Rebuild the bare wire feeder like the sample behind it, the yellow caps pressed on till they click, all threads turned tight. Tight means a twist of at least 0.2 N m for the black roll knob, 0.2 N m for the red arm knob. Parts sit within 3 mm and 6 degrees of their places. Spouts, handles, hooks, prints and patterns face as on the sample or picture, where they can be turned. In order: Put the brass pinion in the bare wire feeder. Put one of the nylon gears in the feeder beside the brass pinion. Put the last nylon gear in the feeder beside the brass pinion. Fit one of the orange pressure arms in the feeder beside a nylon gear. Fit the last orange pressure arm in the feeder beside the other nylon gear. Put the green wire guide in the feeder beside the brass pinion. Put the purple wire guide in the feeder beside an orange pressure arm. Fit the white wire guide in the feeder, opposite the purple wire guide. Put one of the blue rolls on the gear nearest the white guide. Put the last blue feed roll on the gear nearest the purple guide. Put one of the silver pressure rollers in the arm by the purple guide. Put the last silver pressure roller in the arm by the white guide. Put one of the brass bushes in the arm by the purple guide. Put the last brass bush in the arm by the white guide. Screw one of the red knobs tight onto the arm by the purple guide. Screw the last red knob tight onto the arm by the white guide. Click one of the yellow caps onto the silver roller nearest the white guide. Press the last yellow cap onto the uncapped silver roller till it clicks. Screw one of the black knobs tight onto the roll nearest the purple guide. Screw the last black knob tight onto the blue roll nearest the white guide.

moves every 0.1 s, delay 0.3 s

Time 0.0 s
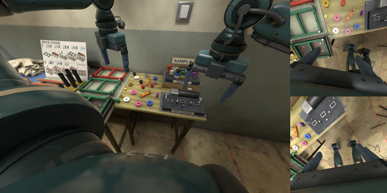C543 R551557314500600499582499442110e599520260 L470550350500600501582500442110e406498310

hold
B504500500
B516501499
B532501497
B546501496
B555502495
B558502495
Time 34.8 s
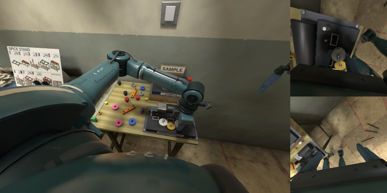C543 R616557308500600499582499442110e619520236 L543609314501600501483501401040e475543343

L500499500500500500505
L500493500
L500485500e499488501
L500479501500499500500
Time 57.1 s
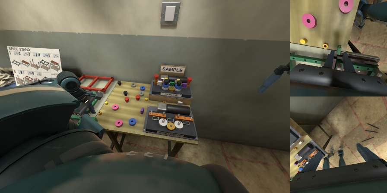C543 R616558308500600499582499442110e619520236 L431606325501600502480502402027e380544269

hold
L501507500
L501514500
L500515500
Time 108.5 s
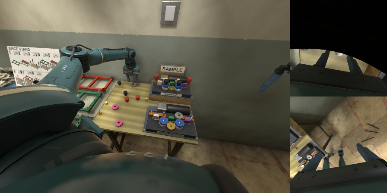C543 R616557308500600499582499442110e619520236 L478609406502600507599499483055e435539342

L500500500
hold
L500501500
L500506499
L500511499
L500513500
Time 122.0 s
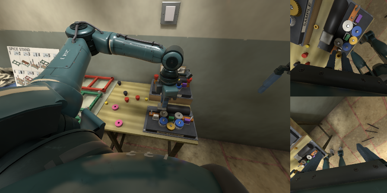C543 R616558308501600499582499442110e619520236 L525584326500600501509501400018e450522343

L549510494
L545514495
L534517497e534507490
L523518498e522508493
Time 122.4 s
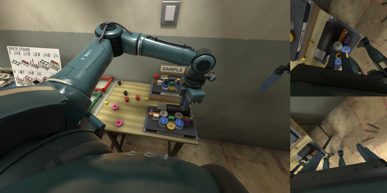C543 R616557308500600499582499442110e619520236 L548586323500600500510500400018e472522342

L511517499e511508497
L503514500
L500510501
L499507500
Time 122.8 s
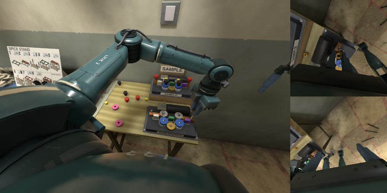C543 R616557308500600499582499442110e619520236 L561593321501600500509500400018e487526339

hold
hold
L500500501
hold
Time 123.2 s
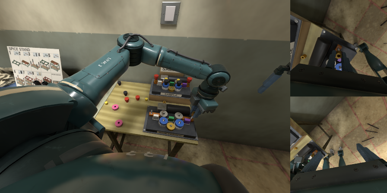C543 R616558308500600499582499442110e619520236 L561597321501600500509500400018e489528338

hold
L500504500
L500508500
L500510500
L500511500
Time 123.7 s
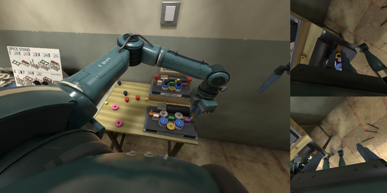C543 R616558308500600499582499442110e619520236 L561597321501600500509500400018e488528338

L500513500
L500514500
L500512500
L500508500
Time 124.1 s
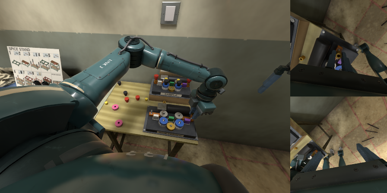C543 R616558308500600499582499442110e619520236 L561601321501600500509500400018e489531339

hold
L500502500
hold
hold
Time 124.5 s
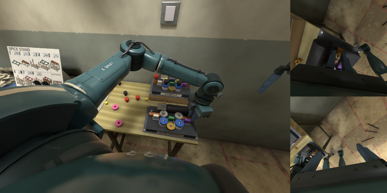C543 R616557308500600499582499442110e619520236 L561606321501600500509500400018e489533339

L500501500500500500510
L500499500500500500506
L501491500501499500500
L500482502501497499500
L496480506500492498500
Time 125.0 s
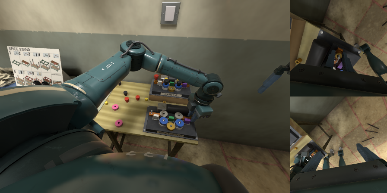C543 R616558308500600499582499442110e619520236 L561606322501600500509500400027e489533339

L491482512500487498500
L488487517501484497500e480489506
L486490519501482496504e476490507
L485494520501481496500e478493506
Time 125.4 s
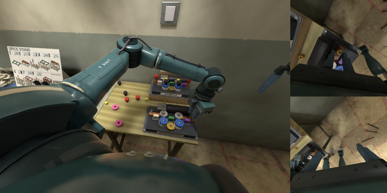C543 R616557308500600499582499442110e619520236 L560599323503600501517501402024e487531339

L485496520501480496500
L486499519502481497500
L486499519502481497504
L486501519502481497500
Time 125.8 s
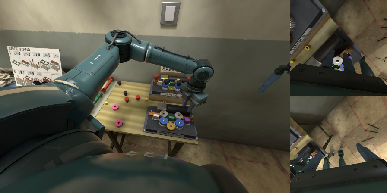C543 R616557308500600499582499442110e619520236 L554595331508600504543500410028e478527342

L486501519502481497500
L486502519503481497500
L486503518503481498500
L486504519503481498500
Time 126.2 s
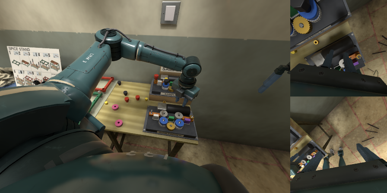C543 R616557308500600499582499442110e619520236 L548595339511599509566500425032e470526344

L485505519504481498503e488499501
L485507519504481498500e488499501
L485508519504481498500e490501501
L485511519503482499500e491504501
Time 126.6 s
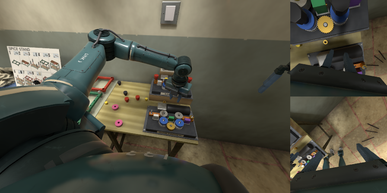C543 R616557308500600499582499442110e619520236 L542596347511598516584500446032e464526344

L487513517503484499500e495503500
L489515513503487499500e498504500
L492514509503490500500e499506501
L496514505501494500500
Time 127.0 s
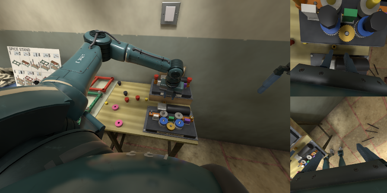C543 R616558308500600499582499442110e619520236 L536601355508597523596499471035e460527345

L498514502
L500511500
L500507500
L500503500
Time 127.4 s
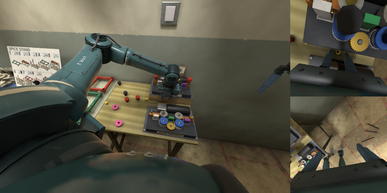C543 R616557308500600499582499442110e619520236 L533607359505596527599499483035e459530345

hold
hold
L500506500500499500500
L500512500
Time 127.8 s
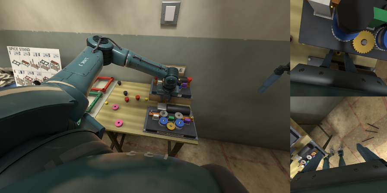C543 R616557308500600499582499442110e619520236 L533609358505596527599499483035e459531345

L500515499
L500514499
L500511500
L500507500
hold
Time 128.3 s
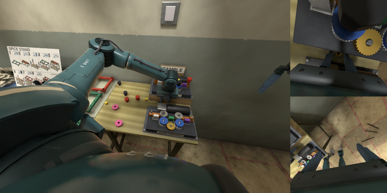C543 R616557308500600499582499442110e619520236 L533613358505596527599499484035e460533345

L500501500
L500500500500500500480
hold
hold
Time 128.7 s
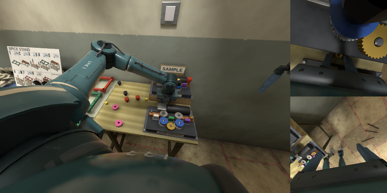C543 R616557308500600499582499442110e619520236 L533616358505596527599499484035e461535345

hold
hold
hold
L500491500
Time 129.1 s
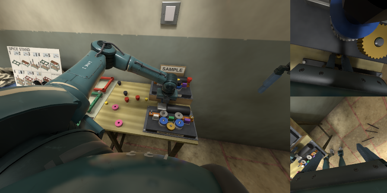C543 R616557308500600499582499442110e619520236 L533616358505596527599499484018e461535345

L499481499e497487499
L496470495
L491464489
L485461481
L479463474
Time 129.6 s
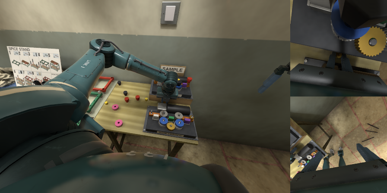C543 R616557308500600499582499442110e619520236 L533612358505596527599499484018e460533345

L475468468
L471474464e473486495
L470484462e476489495
L471492463e480493495
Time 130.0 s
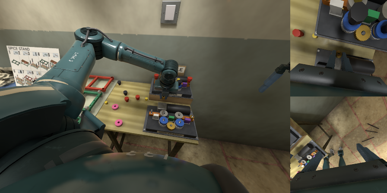C543 R616557308500600499582499442110e619520236 L527597351505596527599499484018e452525344

L476503470
L483511479
L491514489
L497514496
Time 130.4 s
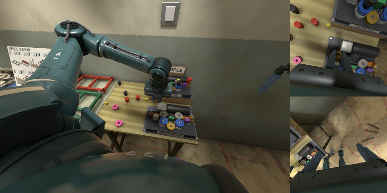C543 R616557308500600499582499442110e619520236 L515590336505596528599499484018e442521342

L500510499
L500507500
hold
hold
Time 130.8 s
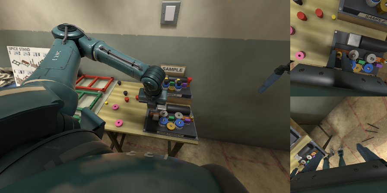C543 R616557308500600499582499442110e619520236 L510594330505596527599499484018e440523342

hold
L500504500
L500508500
L500510500
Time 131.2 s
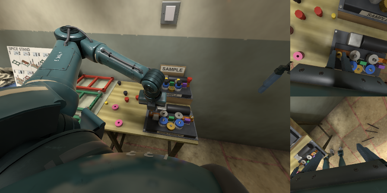C543 R616557308500600499582499442110e619520236 L510596330505596527599499484018e440524342

L500511500
L500513500
L500514500
L500512500
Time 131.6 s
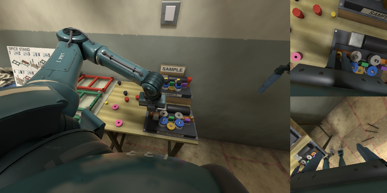C543 R616557308500600499582499442110e619520236 L510599330505596527599499484018e441525343

L500508500
hold
hold
hold
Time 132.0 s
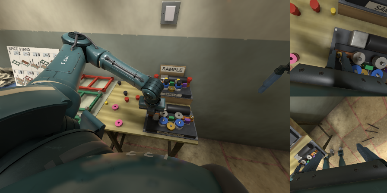C543 R616557308500600499582499442110e619520236 L510605330505596527599499484018e442528343

L500501500500500500510
L500498500500500500506
L500491501e497492499
L498482502499500500500
L490477509498498500500
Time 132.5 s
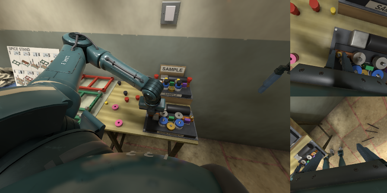C543 R616557308500600499582499442110e619520236 L510605330505596527599499484025e442529343

L480477517496496500508
L470481526494494501500
L464487531493494501512
L461494534493493501500
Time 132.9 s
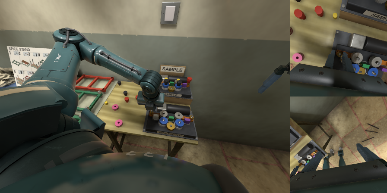C543 R616557308500600499582499442110e619520236 L507598332505597525599499486025e438526342

L460499534492492501504
L460503534492492501500
L462508533493493500500
L465515531494494500500e484508488
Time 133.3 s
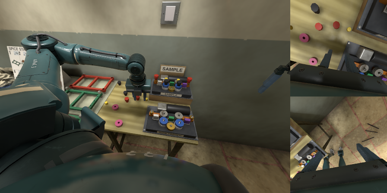C543 R616557308500600499582499442110e619520236 L492593346502599516600499495044e419528334

L468520527494494500500e490505492
L476523519495495500500
L486523511498497500500
L494520505499499501500
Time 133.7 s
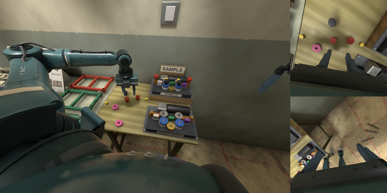C543 R616557308500600499582499442110e619520236 L477597359501600505600499505045e408533328

L498515502
L500510501
L500506500
hold
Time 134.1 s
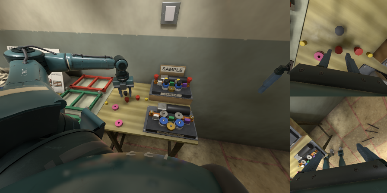C543 R616557308500600499582499442110e619520236 L471606363500600500600500509045e407535327

hold
L500500500
hold
L500501500
L500508500
L500514500500499500500
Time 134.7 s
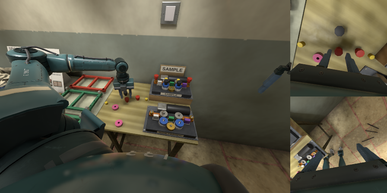C543 R616557308500600499582499442110e619520236 L471608364500600501600500509045e408535327

L500514500
L500510500
L500505500
hold
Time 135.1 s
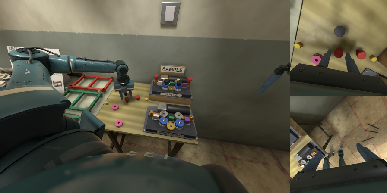C543 R616557308500600499582499442110e619520236 L471612364500600501600500510045e408536328

hold
L500500500500500499478
hold
hold
hold
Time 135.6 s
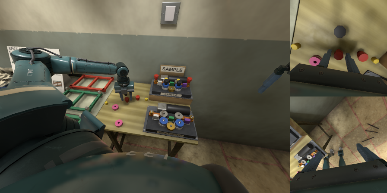C543 R616557308500600499582499442110e619520236 L471614364500600501600500510045e409536328

hold
hold
L500500500500500500494
hold
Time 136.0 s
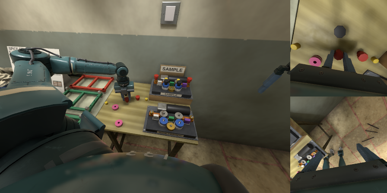C543 R616557308500600499582499442110e619520236 L471614364501600501599499510028e408536328

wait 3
L501491499
L503480498500498500500
L510470495500495500500
L519465492500493500500
L530465487500491501500e516485511
L538468482500490501500
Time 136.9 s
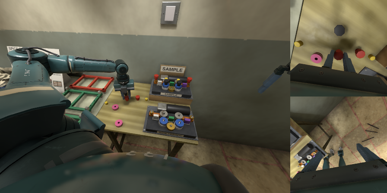C543 R616557308500600499582499442110e619520236 L472609363501600501599499512028e408536327

L543473480500489500500
L546477479499488499500
L548481478499487500500
L548484477500487500500e542482516
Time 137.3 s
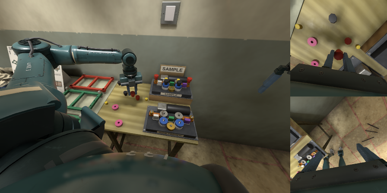C543 R616557308500600499582499442110e619520236 L485595357500600501597499525028e413531331

L549487477500487500500e543480513
L550488477500487499500
L549491477500487499500
L550493477500487499500
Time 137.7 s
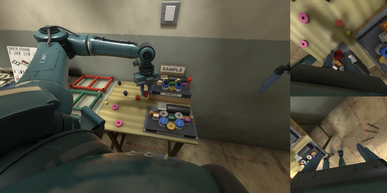C543 R616557308500600499582499442110e619520236 L505587347500600501591499542028e428524338

L550495477500487500500
L550496476500488500500e552491499
L550499476500488500500e553492495
L550502477500489499500e552495492
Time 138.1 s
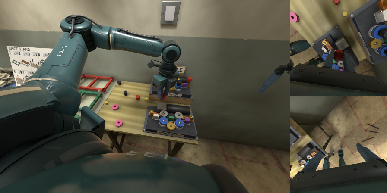C543 R616557308501600499582499442110e619520236 L526583338500600501581499558028e449518342

L549506478500490499500e550501490
L545509480500491499500e546503488
L535514484500493499500e536508490
L524518489500496499500e526510493
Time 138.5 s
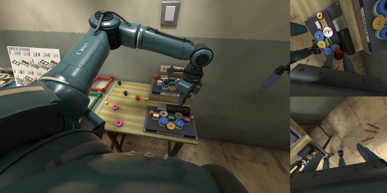C543 R616557308501600499582499442110e619520236 L547584328500600500570500571028e471515341

L512517495
L504514499
L500510500
L499507500
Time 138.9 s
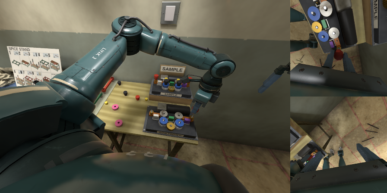C543 R616557308500600499582499442110e619520236 L560590322500600500564500577028e487518337

L500504500
hold
hold
hold
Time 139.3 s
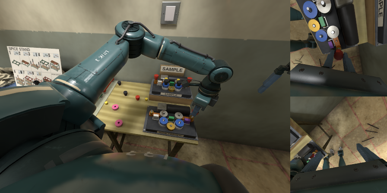C543 R616557308500600499582499442110e619520236 L561593321501600500564499577028e489520337

L499504500
L499507500
L500509500
L500507500
hold
